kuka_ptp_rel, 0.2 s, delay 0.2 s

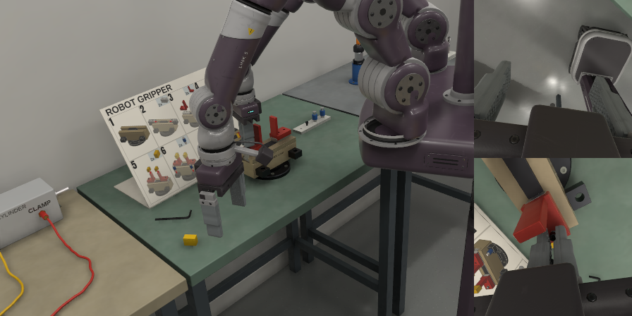R joints -23 40 33 68 0 39 155, 486 -6 124, 0 0 -100, -75 66 0, 8. L joints 43 21 21 107 0 31 -43, 322 433 207, 0 0 -100, 0 -100 0, 94. Torso joints 837. Base. Camera -99 1131 764, 42 -77 -47, -90 -42 -12

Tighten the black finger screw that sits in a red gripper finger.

R: PTP_REL {A1 -0.01, A2 -0.04, A3 0.03, A4 0.04, A5 -0.01, A6 -0.05, A7 0.02}
R: GRIP(22.8)
